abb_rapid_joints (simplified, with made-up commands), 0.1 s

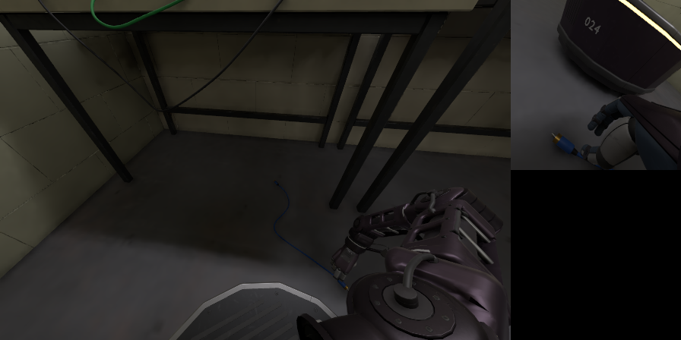R joints 52 77 -121 78 144 -51 -142, 175 -404 70, -14 -3 -99, -24 97 0, 21, tips 13 23 104, 20 56 105, 5 57 105, -8 34 55, -18 33 50. Torso joints 45. Base. Head -24 43. Camera 126 -36 771, 67 -30 -68, -41 -91 0
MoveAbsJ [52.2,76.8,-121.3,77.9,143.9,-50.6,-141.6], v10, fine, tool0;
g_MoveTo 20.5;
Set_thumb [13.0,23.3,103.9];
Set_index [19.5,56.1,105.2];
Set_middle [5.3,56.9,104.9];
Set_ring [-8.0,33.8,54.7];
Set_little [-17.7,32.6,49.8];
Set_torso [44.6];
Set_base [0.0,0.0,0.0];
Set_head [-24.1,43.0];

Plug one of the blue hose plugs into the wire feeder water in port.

MoveAbsJ [40.4,73.4,-112.2,71.5,145.5,-50.9,-146.0], v500, fine, tool0;
g_MoveTo 11.1;
Set_thumb [13.1,27.2,102.2];
Set_index [19.5,53.6,104.1];
Set_middle [5.3,54.3,103.8];
Set_ring [-8.0,33.5,54.5];
Set_little [-17.7,32.6,48.6];
Set_torso [46.4];
Set_base [0.0,0.2,0.0];
Set_head [-24.1,43.1];
